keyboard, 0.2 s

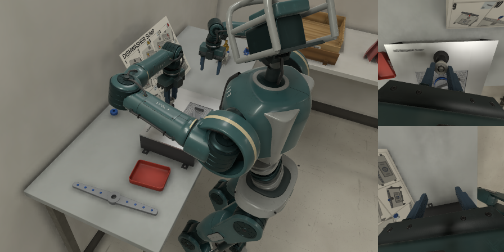R 144 782 1198, 0 100 0, 92 0 -39, 68. L -29 762 948, 0 100 0, 62 0 79, 29. Base. Camera 913, 4 69 72, 100 -6 0

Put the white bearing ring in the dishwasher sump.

L> f4 x28
